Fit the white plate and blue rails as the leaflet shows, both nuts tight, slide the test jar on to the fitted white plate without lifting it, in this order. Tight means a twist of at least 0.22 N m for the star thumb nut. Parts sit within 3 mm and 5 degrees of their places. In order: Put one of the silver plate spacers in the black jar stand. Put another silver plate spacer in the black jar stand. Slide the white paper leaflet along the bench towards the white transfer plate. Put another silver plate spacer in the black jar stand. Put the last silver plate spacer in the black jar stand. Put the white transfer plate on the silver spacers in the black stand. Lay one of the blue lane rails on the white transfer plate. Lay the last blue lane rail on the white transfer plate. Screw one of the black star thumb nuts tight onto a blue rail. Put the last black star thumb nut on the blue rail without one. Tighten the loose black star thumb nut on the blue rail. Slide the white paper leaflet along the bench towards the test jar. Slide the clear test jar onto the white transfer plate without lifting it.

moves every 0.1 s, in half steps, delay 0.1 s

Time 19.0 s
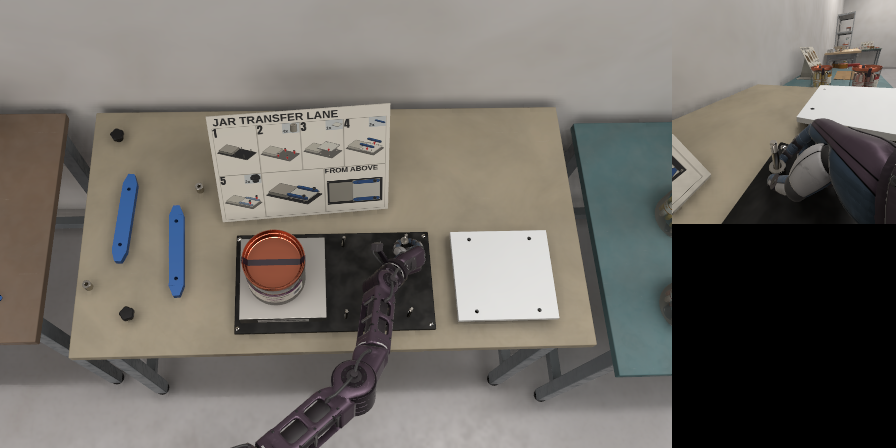C568 R552897405489570570599498517008t513525604i513551605m506538552r492535547l482535543e516845308

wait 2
R496500498t500507498i501493498
Rt500499500i500499500
Rt500498500i500502500
R498496496t500496500i500504500
R501474480t500490500i500511500m500500502r500500501l500499501
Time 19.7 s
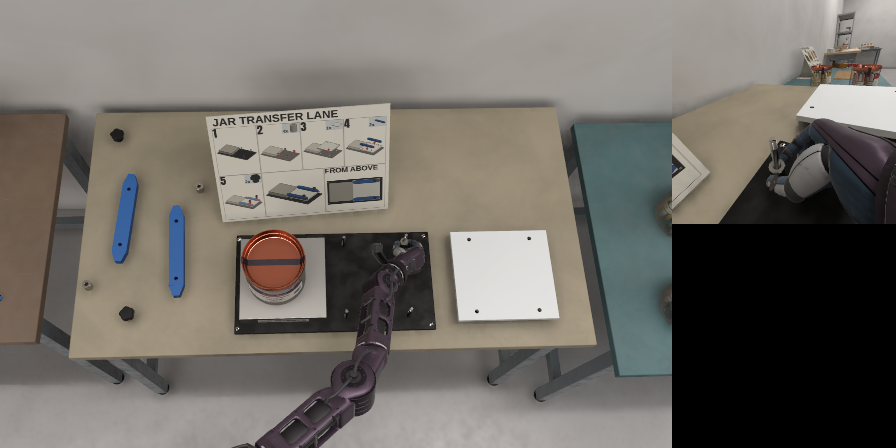C568 R552898404489570570599498517011t513523604i513553605m506538552r492535547l482535543e516846308

R502446464502500500500i500511500m500497504r500499505l501497503
R492420461504496500500t500494500i500508500m500498506r500499504l500499504
R474408472504492502500m500499506l500499503
R448412499506486504500m500500505r500500502l500500504
R428424521510482505500m500501504
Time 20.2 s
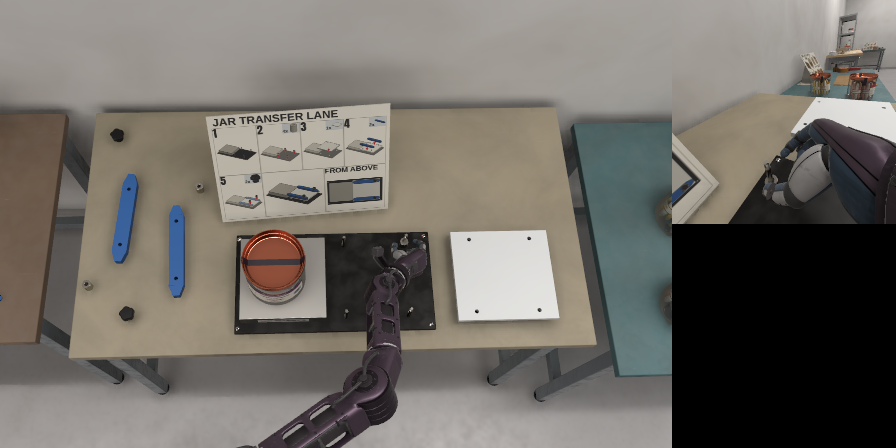C568 R551885399487568572598498519024t513514604i513564605m506536558r492534551l482534546e523827302

R416434535512478505500l501499503
R410438534512478505500r500500502l500500501
R406442530512478505500l500500501
R404446526512478503500
R400452526512476501500r500500502
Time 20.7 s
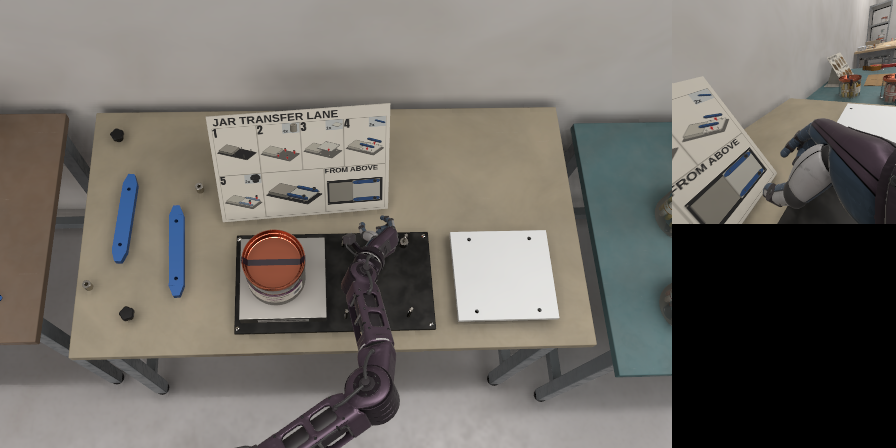C568 R528866406471560574593499537024t513514604i513564605m506537562r492534554l482533550e523820301

R396458523510476501500
R395462519510478501500
R393466517510478501500
R391470513510478499500
R389476511508478499500
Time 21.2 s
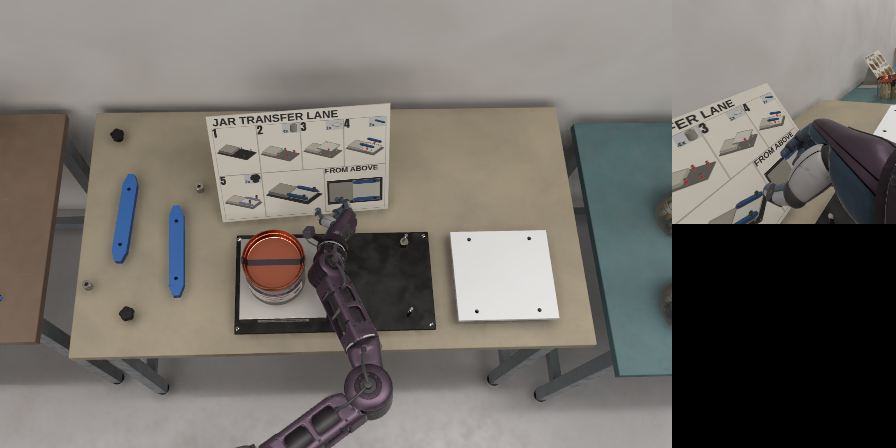C568 R502857412457554572584496554024t513514604i513564605m506537562r492534555l482533550e522827303

R387480509506478498500
R385484507506476496500
R386486503506476496500
R386492501506478496500
R386496497506478496500e460536531
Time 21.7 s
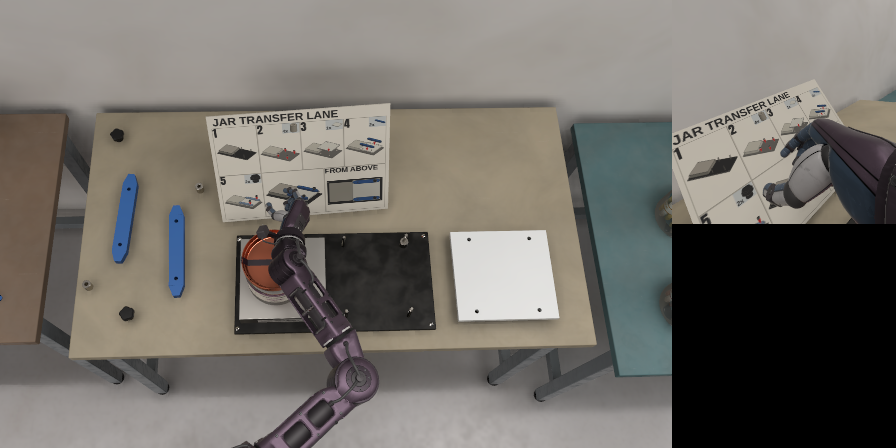C568 R473852413445552565572490568024t513514604i513564605m506537562r492534555l482533550e515841310

R386498495504478496500
R386502491502478494500
R387506489502476494500
R389510487502476494500
R389512483502476494500
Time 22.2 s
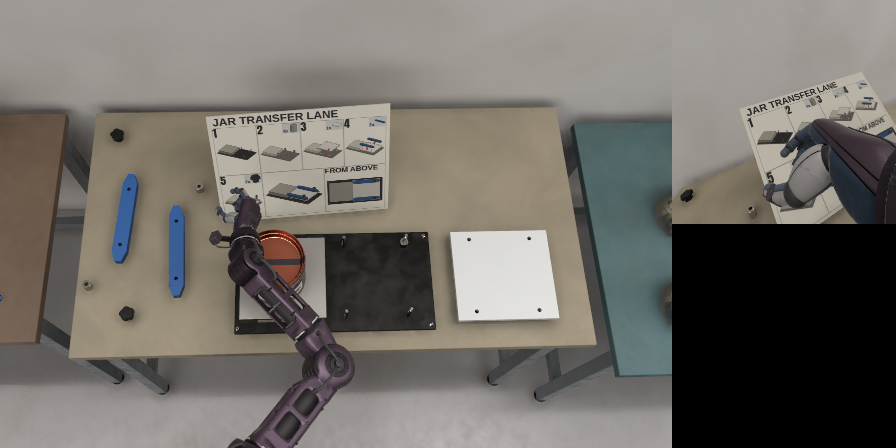C568 R445853411436553555557485581024t513514604i513564605m506537562r492534555l482533550e504850318

R389518479500476494500
R391522477498476494500e450516523
R391526475496476494500
R394528471496476494500
R396532467497476492500
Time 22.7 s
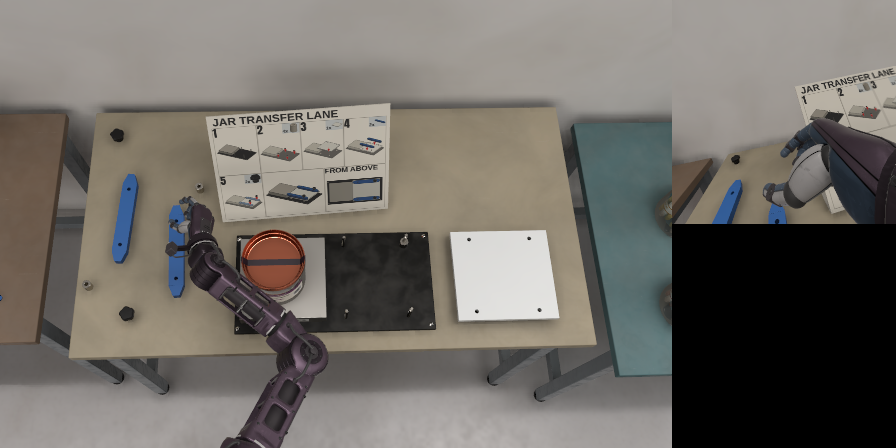C568 R417859406429558541539484591024t513514604i513564605m506537562r492534555l482533550e491856324

R400536465497474492500
R402540462495474492500
R407544458493472491500e455508511
R411548454491472491500e457506509
R415554450489472491500e458510505
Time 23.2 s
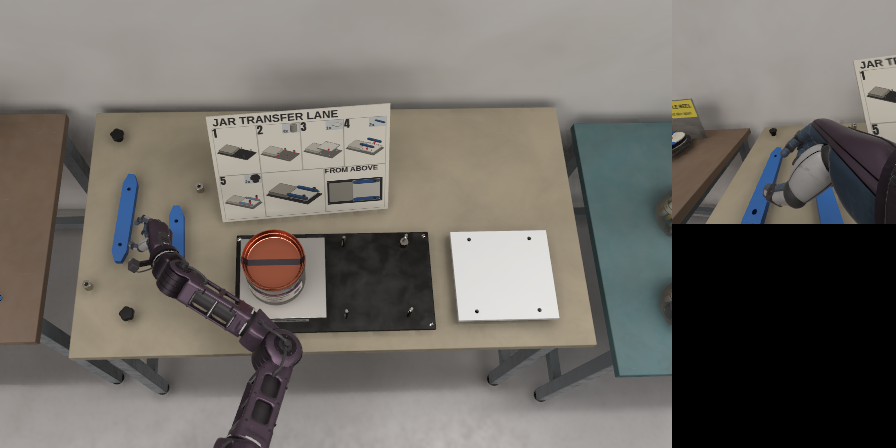C568 R393869397426564521516486598024t513514604i513564605m506537562r492534555l482533550e477860327

R421558447489472491500e460512503
R429560445489472491500e466510502
R443554450488476493500
R457546455488478493500
R470538464490484495500
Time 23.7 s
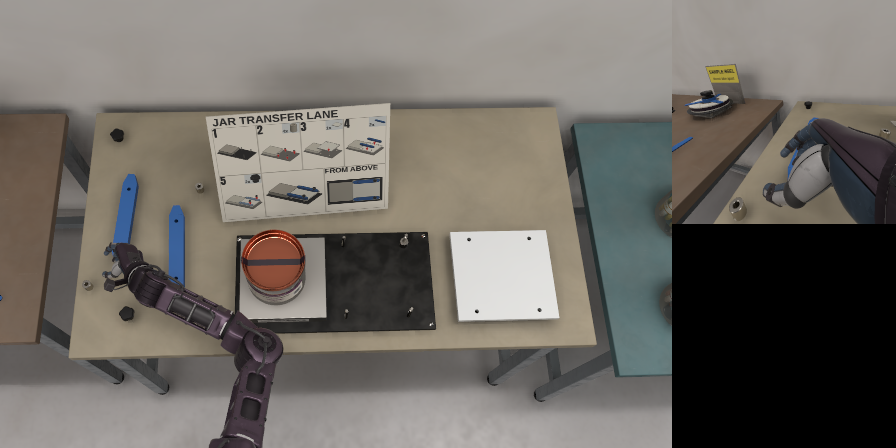C568 R375884384429570498493496600024t513514604i513564605m506537562r492534555l482533550e468863328

R480526473494488496500
R489514483
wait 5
R500500498
hold
hold
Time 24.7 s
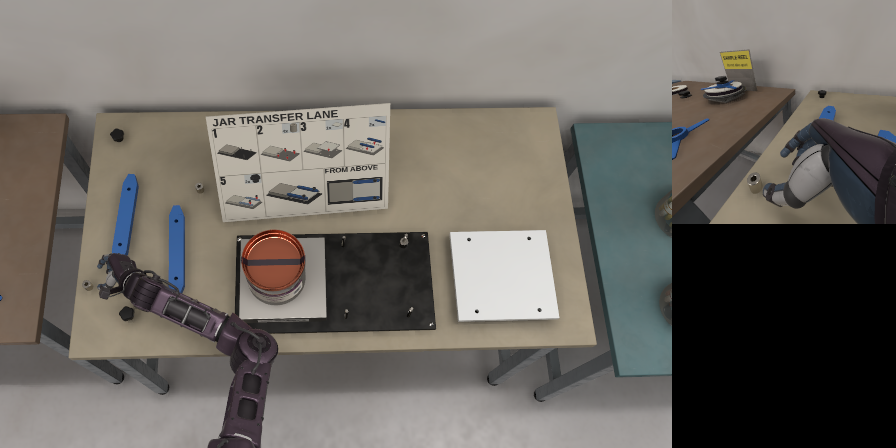C568 R372889379431572490486500599024t513514604i513564605m506537562r492534555l482533550e465864328

R500498496
hold
R500498498
R490508497
R472526494
R459542489500498500500
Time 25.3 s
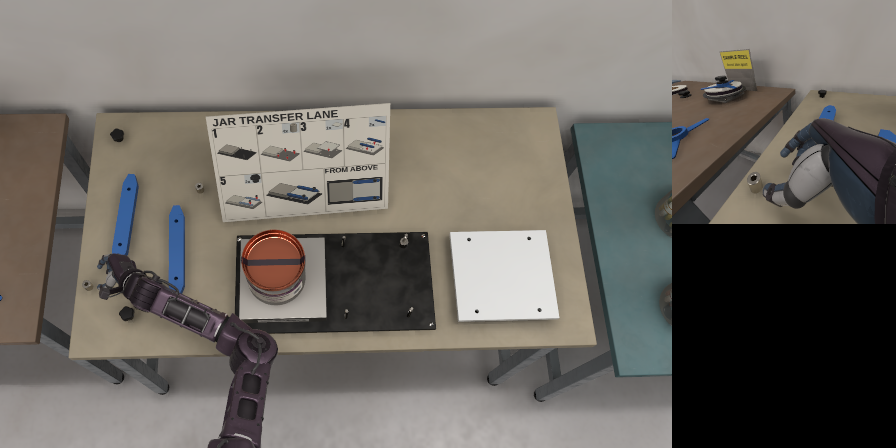C568 R372889379431572491486500599024t513514604i513564605m506537562r492534555l482533550e465864328

R455546489
R460538491
R470530492
R480518495
R490508495
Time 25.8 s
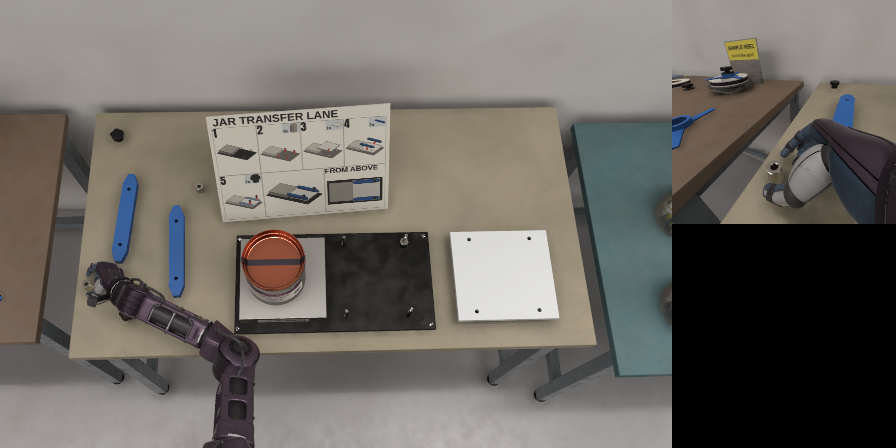C568 R362900377431572490485500599024t513514604i513564605m506537562r492534555l482533550e455869325

hold
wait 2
Rt500505500i500495500
hold
Ri500495500
Rt500504500i500495500
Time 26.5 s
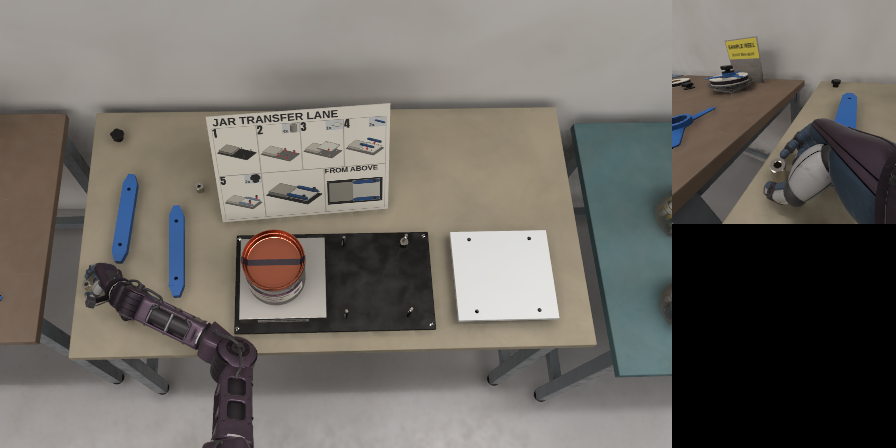C568 R361900377431572490485500599020t513517604i513561605m506537562r492534555l482533550e454869325

Rt500503500i500495500
Rt500503500i500495500
Rt500503500i500495500
Rt499504500i500495500
Ri500495500
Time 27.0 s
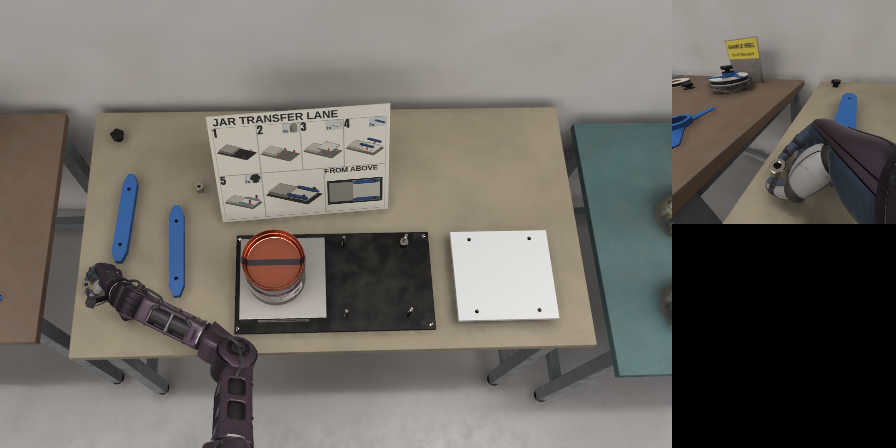C568 R361900377431572490485500599013t513521604i513555605m506537562r492534555l482533550e454869325

Rt500501500i500499500
Rt501504499i501494498
Rt501510497i502488496m500500498r500500498l500500498
R500492498t502515495i503485494m500500497l501500498
R500478498r500500497
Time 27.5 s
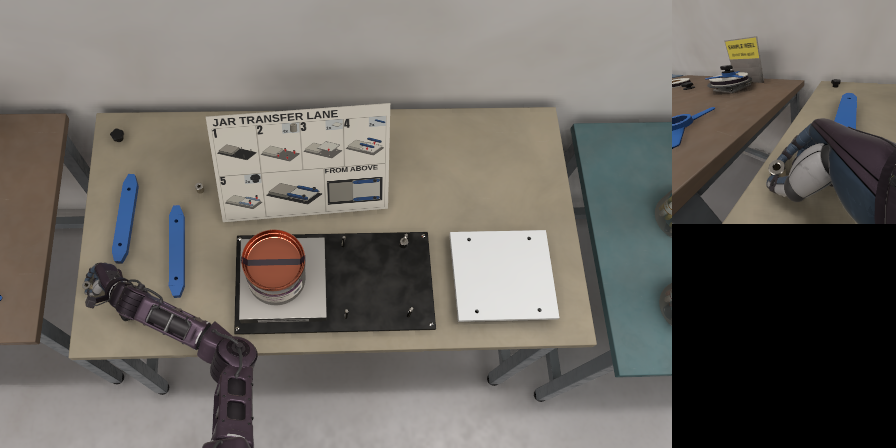C568 R361900377431572490485500599009t513523604i513551605m506537562r492534555l482533550e454869325

R500462498t501515496i502486495m500500497l501501498
R498452498m500500497r499500498l500500498
R498452498r499500498e505478512
R498458498498500500500m500500497r500500498l500500498e505478512
R500470498e503484508
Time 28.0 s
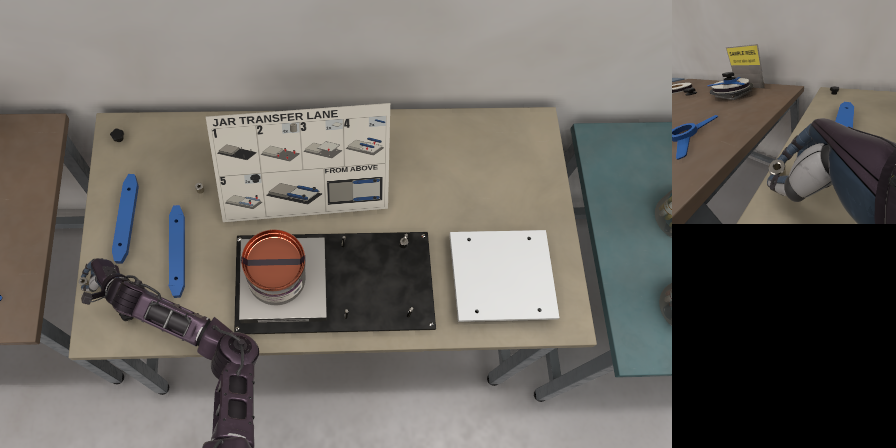C568 R361893377431572490485500599008t513524604i513551605m506537557r492534552l482533547e455866327

R500484496m500500498r500500498l500501498e502494504
Rm500500498r500500498e502498500
hold
hold
R523484512500508500500m500501499r500501499l500501499
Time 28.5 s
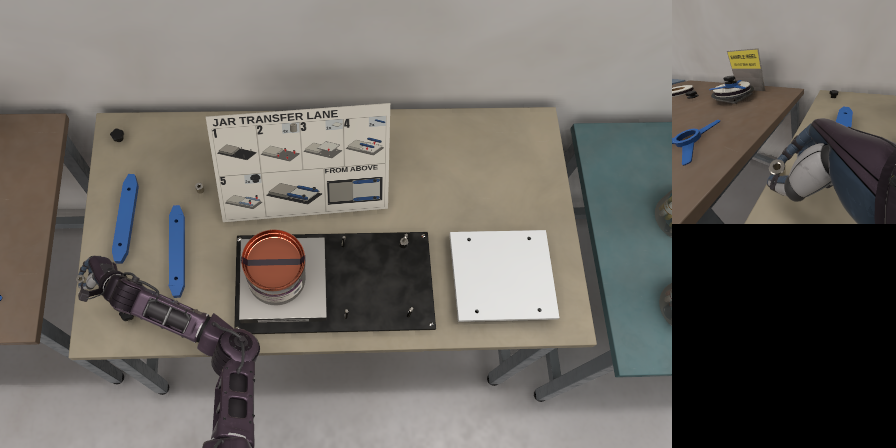C568 R361888377431572489485501599008t513524604i513551605m506537554r492534549l482534544e455864328

R550468527502518500500
R576452537502522500500
R590448538500524500500
R596446536500524500500r499501499e568474506
R598446532500524500500e570470503
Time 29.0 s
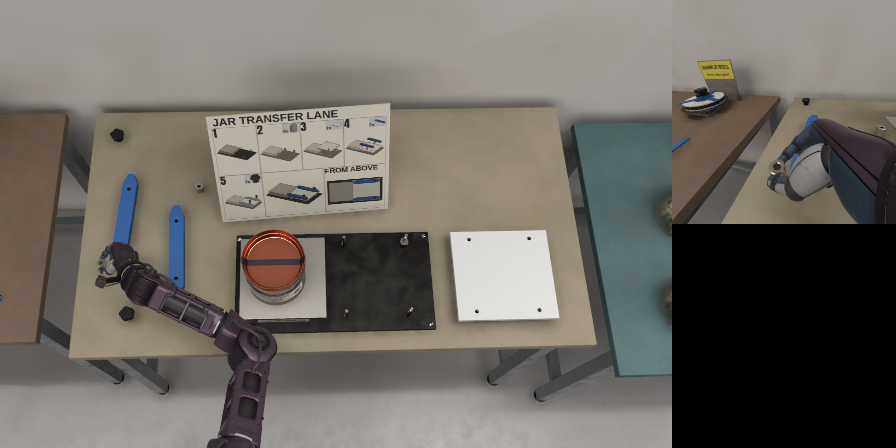C568 R377879385430572501501500600008t513524604i513551605m506538553r492535548l482535543e464862329

R600446531500522500500
R600448529500520500500
R602452527500520500500
R603454525500520500500
R605456523500520500500
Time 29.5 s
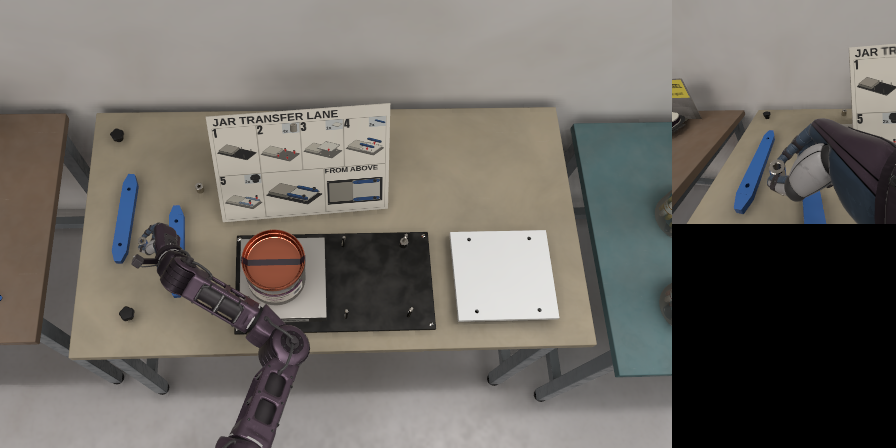C568 R403867394431571514520500598008t513524604i513551605m506538553r491535547l482535543e481855328

R609458523500520500500
R609460521500520498500e565462480
R609462519500520498500
R609466517502520500500
R611470515500520500500
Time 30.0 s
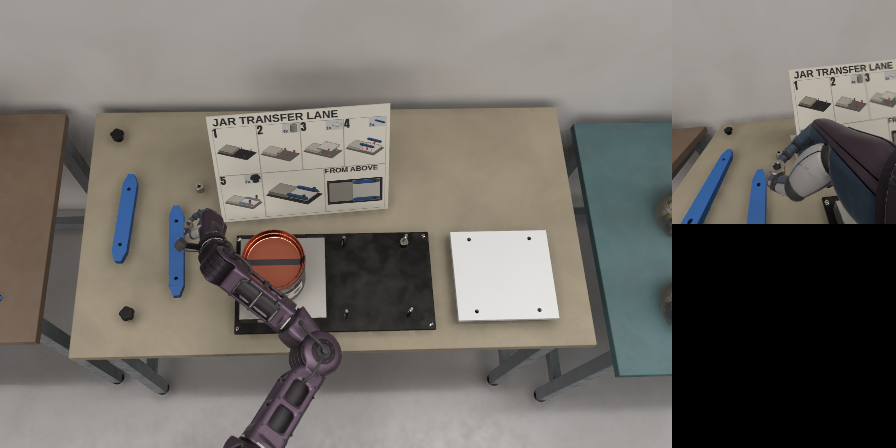C568 R430857400435572526537500593008t513524604i513551605m506538553r491535547l482535543e497847324

R611474515500522500500
R613478513500522500500
R613486511500522500500
R616490510500522498500
R618498508500522498500
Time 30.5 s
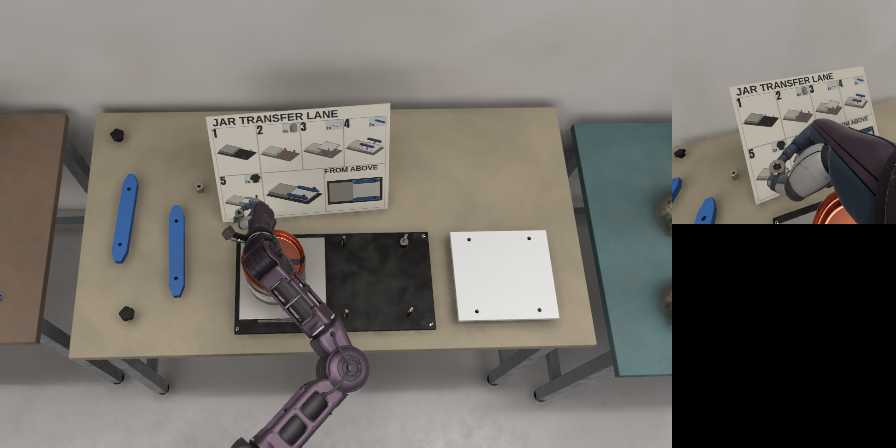C568 R459852404440571537553500585008t513524604i513551605m506538553r491535547l482535543e510839316

R616506506500522500500
R614516503500524500500
R610526501502524500500
R606538497500524498500
R605548495500524498500
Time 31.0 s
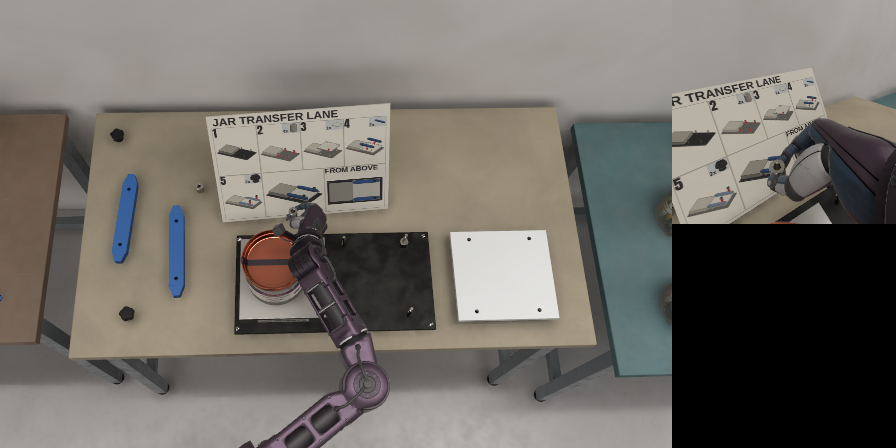C568 R485855406448571547567500574008t513524604i513551605m506538553r491535547l482535543e520830306

R597560492500524500500
R585566490500522500500
R569568488500520500500
R553562489500518498500
R537550490500514498500
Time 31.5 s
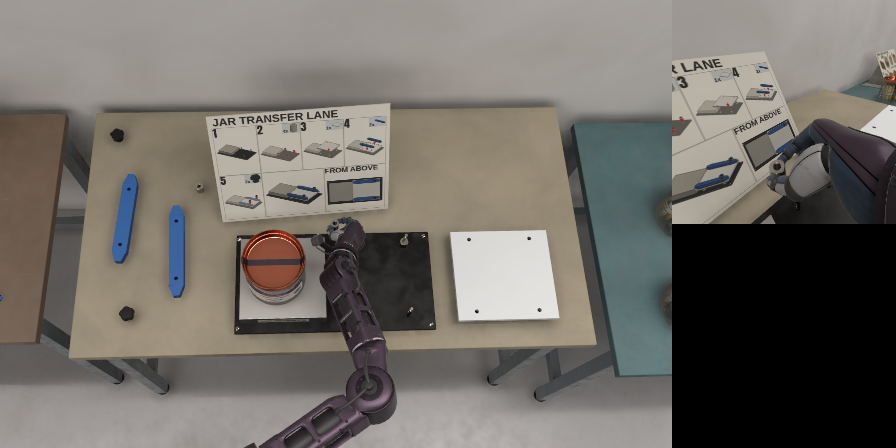C568 R510871405459571557581500559008t513524604i513551605m506538553r491535547l482535543e523825301

R525538492500508500500
R512520495500504500500
R502508496
hold
hold
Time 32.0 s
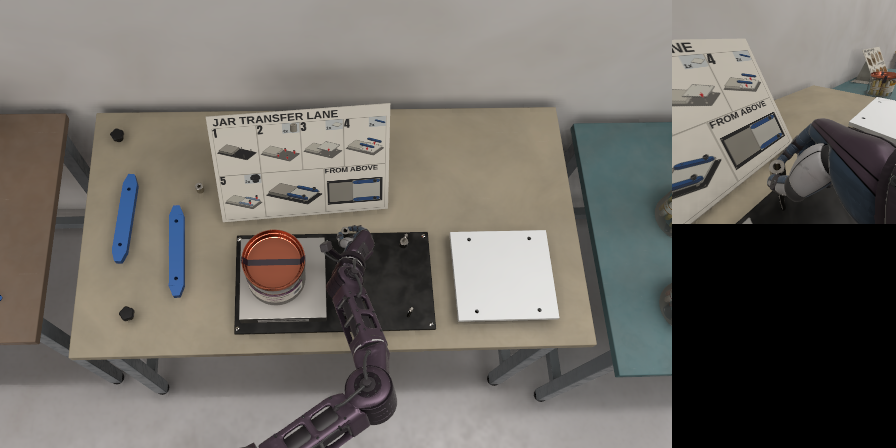C568 R515878404462571559584500554008t513524604i513551605m506538553r491535547l482535543e523826302

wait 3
R496498500
Rt502515495r500501499
hold
hold
R498500498t501514496i503485495
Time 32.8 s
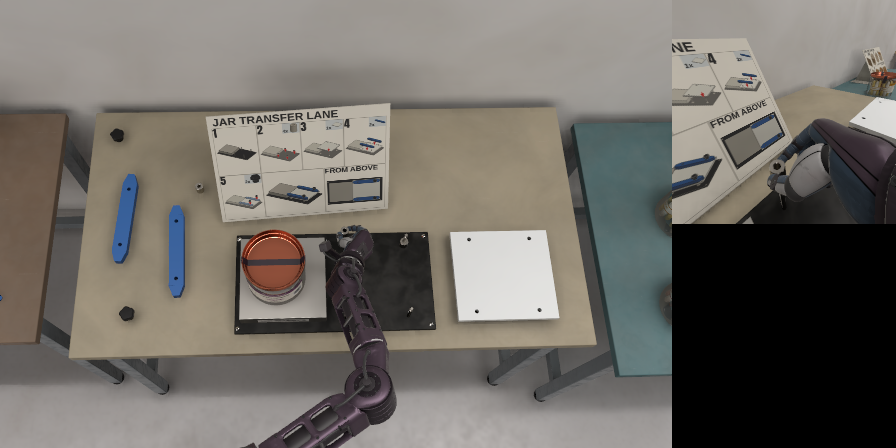C568 R515878404462571559584500554008t513525604i513551605m506538553r491536547l482535543e523826302

R498502496
R498506496
R498508498
R498510498
R498512498
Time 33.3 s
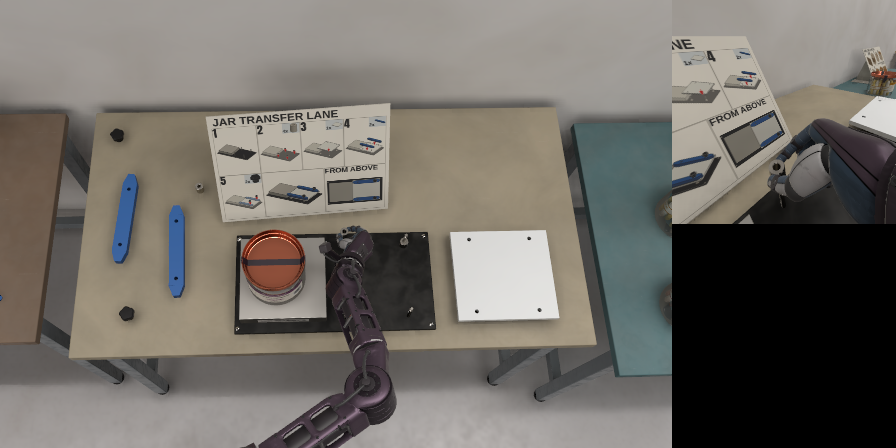C568 R515880404462571559584500554008t512524604i515551606m506538553r491536547l482535543e523827302

R498514498
R498520498
R498528498
R498536500
R498542500
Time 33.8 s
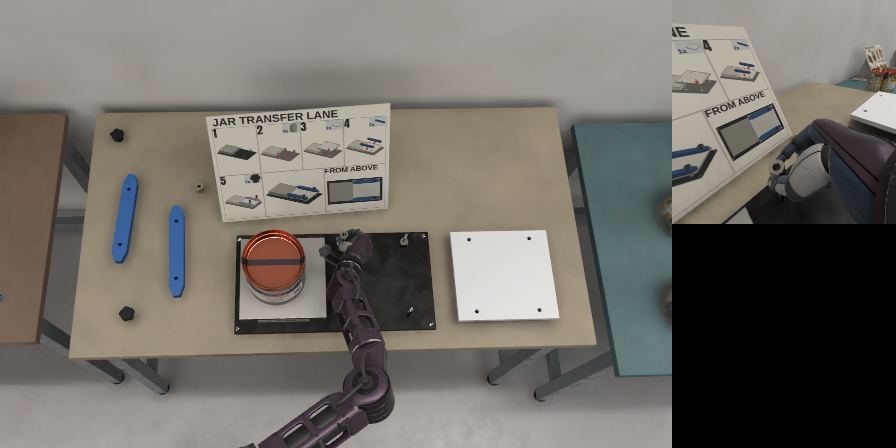C568 R515885404462571559584500554008t512524604i515551606m506538553r491536547l482535543e522829303

R498544498
R498542498
R498536498
R498526498
R498520498
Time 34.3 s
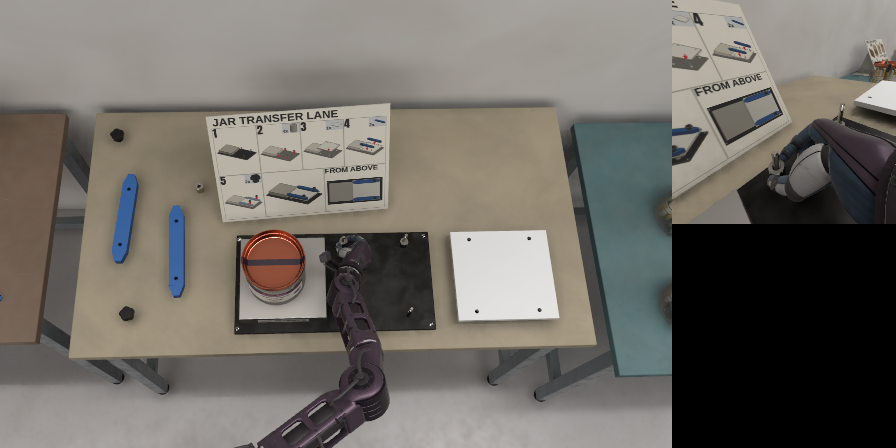C568 R515895404462571559584500554008t512524604i515551606m506538553r491536547l482535543e521835305

R498512500
hold
hold
hold
R498500498t501507498i500492497
Rt500501500i500499500
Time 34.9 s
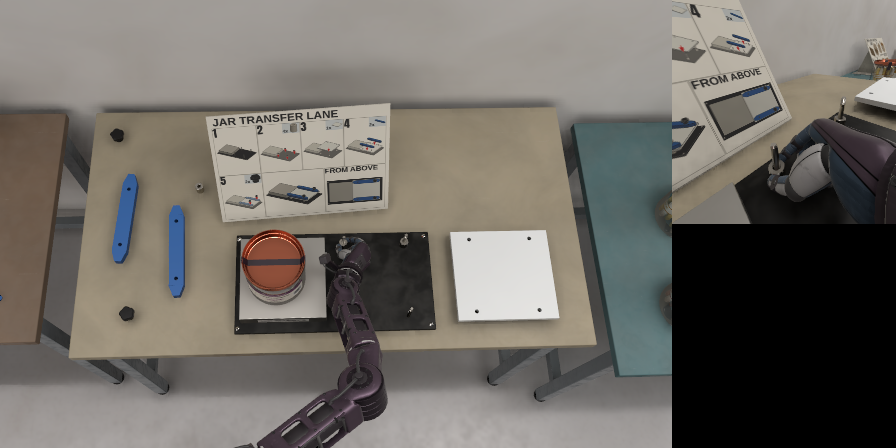C568 R515898404462571559584500554008t512524604i515551606m506538553r491536547l482535543e520837305

R498502498t500498500i500502500
R498498496t500496500i501504500
R505480486t500490500i500512500m500499502r500500501l500500501
R514458475t500489500i499513499m500499505r501497503l500498504
R518446469t500494500i498509500m500498506r500499504l500499503
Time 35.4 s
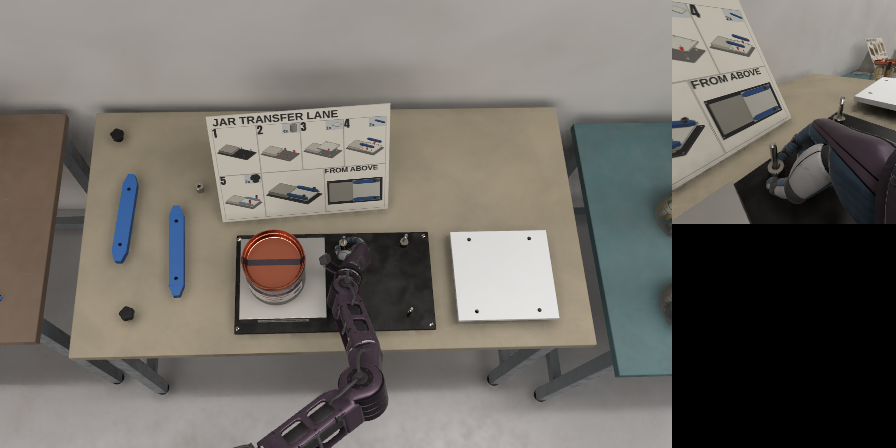C568 R515897403462571559584500554015t512520604i515556606m506538553r491536547l482535543e521836305

R516446469t500499500m500499506r500497504l501498505
R512456477i499500500m499500505r500500505
R507468484
R503482490
R502492496r500500502l500500501
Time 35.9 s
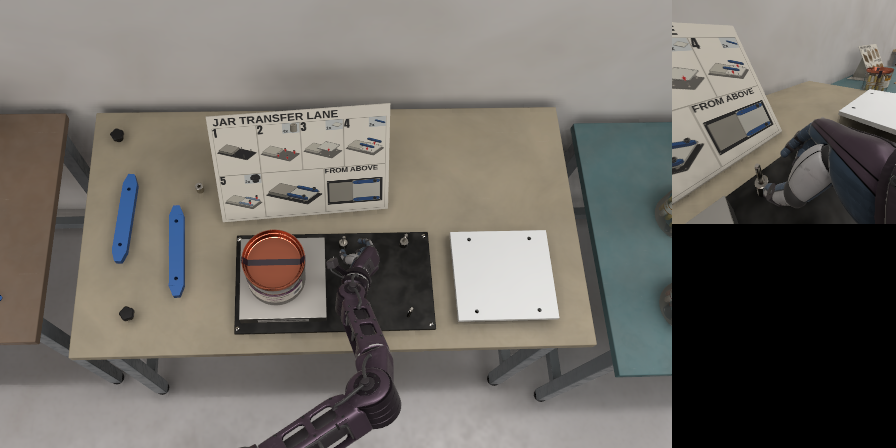C568 R519886397462571559584500554024t512514604i513564605m505536562r492534553l482533549e524822300

hold
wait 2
Rt500499500i500501500m500500501
Rt500494501i501507501m500501509
Rt500485501i503515501m499511528
Rt500479499i503520499m499537540
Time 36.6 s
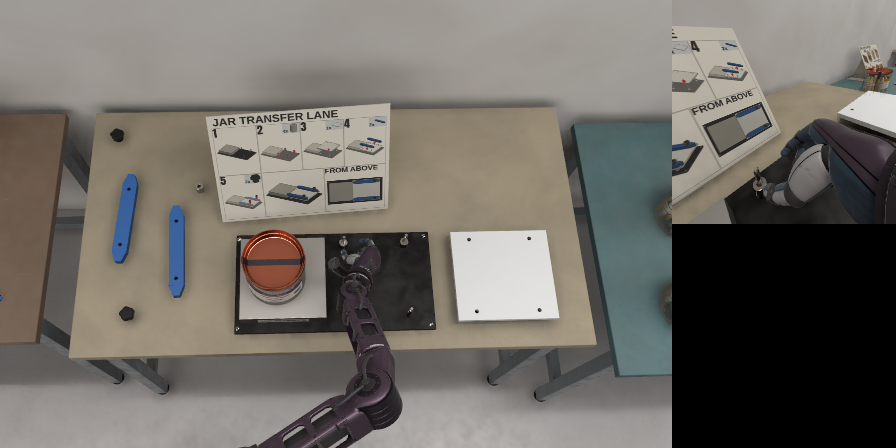C568 R519885397462571559584500554026t512513605i513566606m505536564r492534555l482533550e524821300

Rt500481498i505515499m500549534
Ri505511498m501539516
Rm502522502
Rm501510499
hold
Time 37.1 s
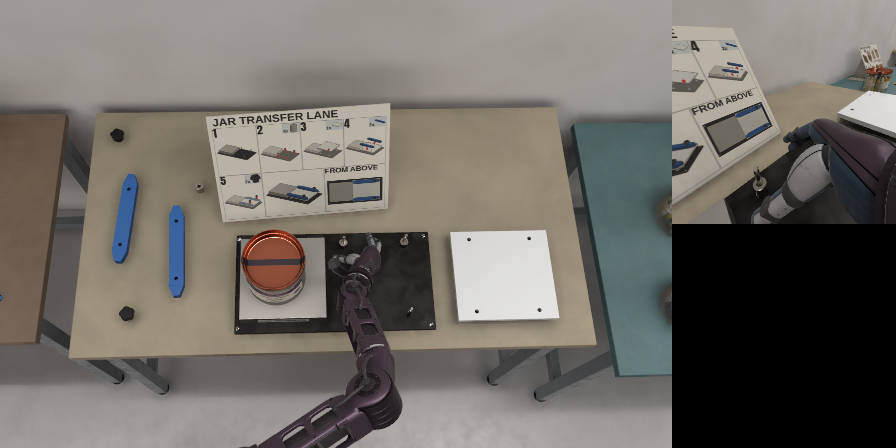C568 R519885397462571559584500554081t512491604i519588605m505582606r492534555l482533550e524821300

hold
R480482497504498506500t500511501i500488501m500488500
R462464498505496512500
R452456497505494514500t500514501i500488500m500488500
R450460497505492512500t500511500i500490500m500488500
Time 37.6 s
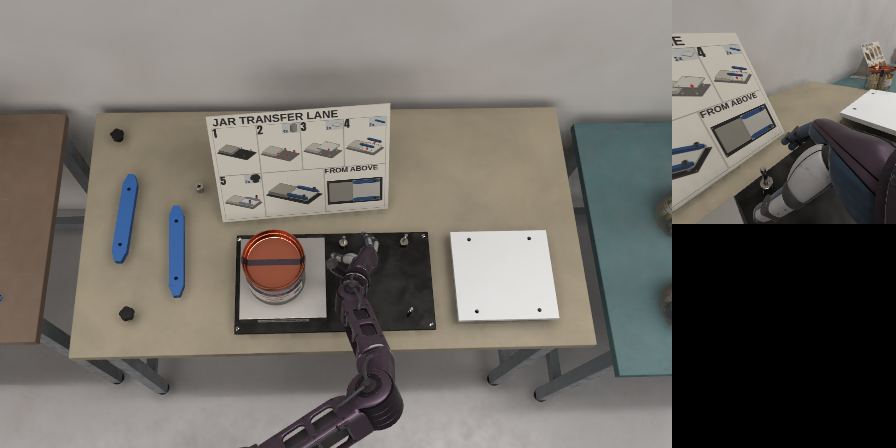C568 R517883396460569560584501555076t512495604i520583606m505584605r492534555l482533550e524819299

R458470497503492510500t500502500i501500500m500499500
R468480498503494508500t501506500i500497500m500496500r500500499
R482488499t500505500i500496500m500495500r499500500
Rt500504500i500496500m500495500r500500501
R496498500t500503500i500496500m500496500r500500501
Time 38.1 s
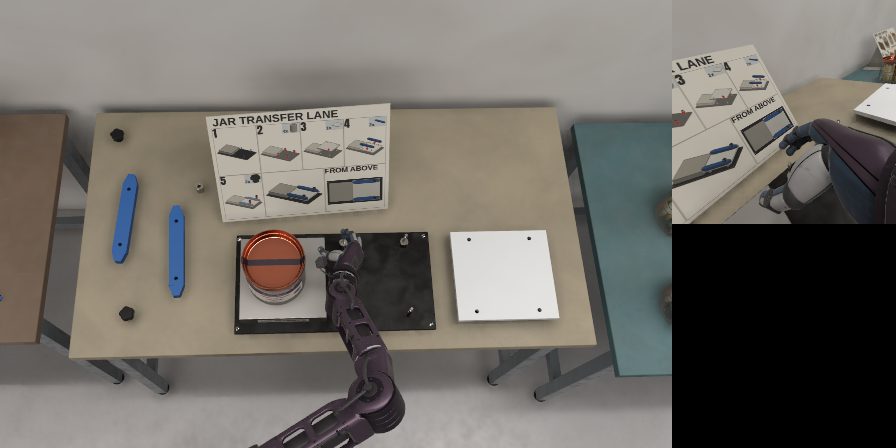C568 R507875396450563560580507559054t513507605i520573605m505573605r492534555l482533550e525816297

Rt500505500m500498500r501500500
Rt500501500i500498500m500499500
Rt500505500i500497500m500497500r500500499 B500499500
Rt500499500i500499500m500500499r499500500 B499496500
Rm500501500 B499491500
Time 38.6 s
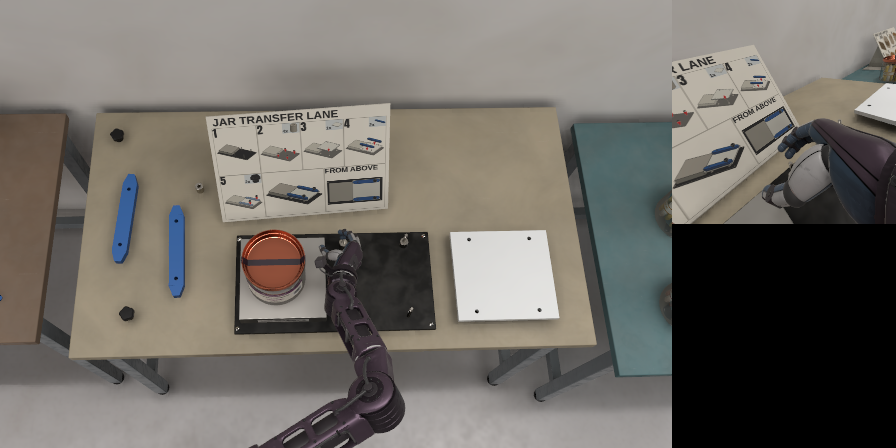C568 R507875396450563560580507560043t513512605i520568606m505567605r492534555l482533550e525817298

Rm500501500 B498486500
B497481500
Rt500499500 B497477500
B496473499
B495468499
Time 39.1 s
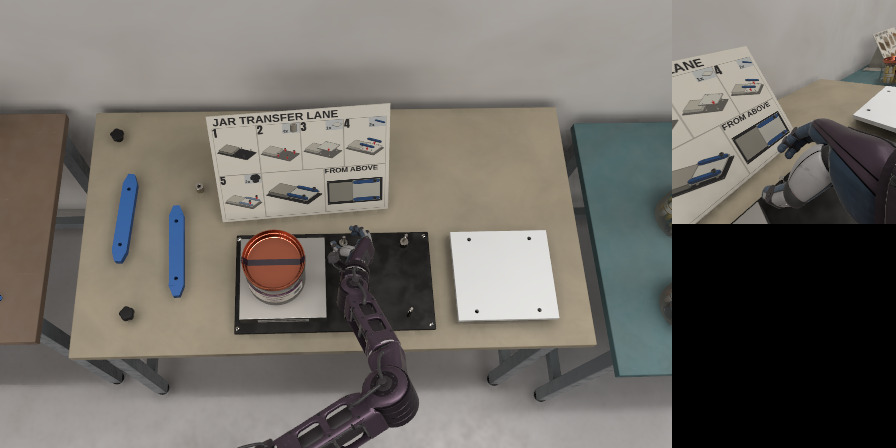C568 R515875399450563560580507560044t512512605i520567606m505567605r491534555l482533550e533817301

B495464500
B495461500
R500500500 B494458499
B493454499
B493451499
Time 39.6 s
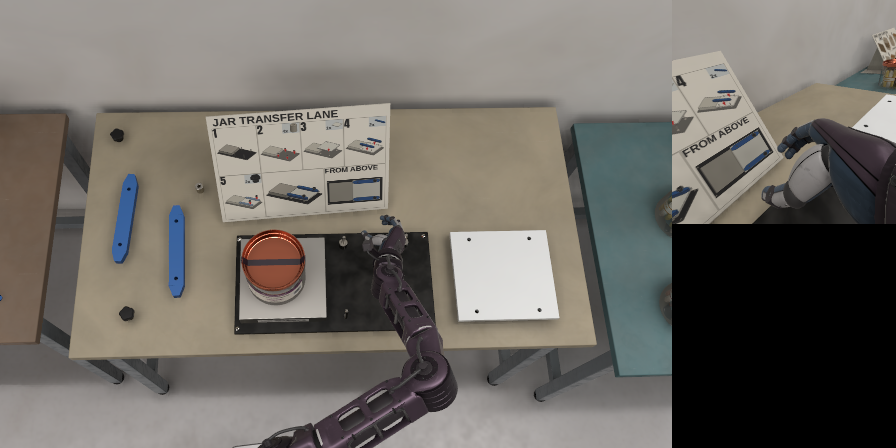C568 R534875406450563560580507559044t512511605i520567606m505567605r491534555l482533550e552817308

B492448499
B492446499
B492444499
B492442499
B491440499
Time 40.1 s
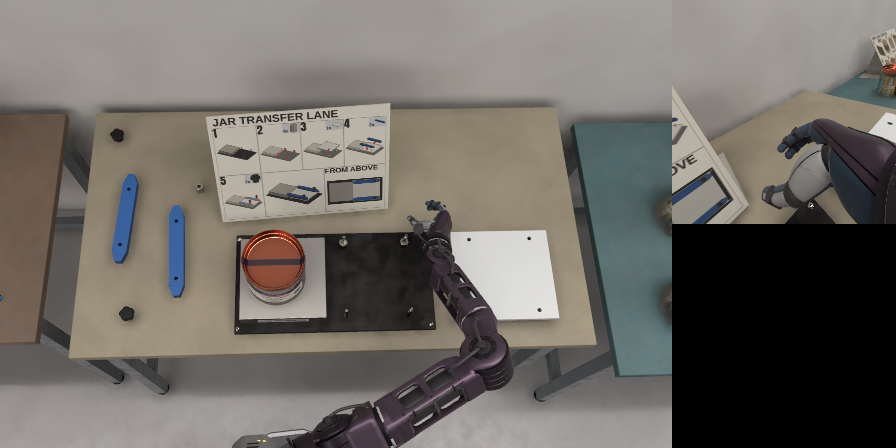C568 R562875416451563560580507559044t512511605i520567606m505567605r491534555l482533550e579817318

B491439499
B491439499
B491440499
B491439500
B492440500
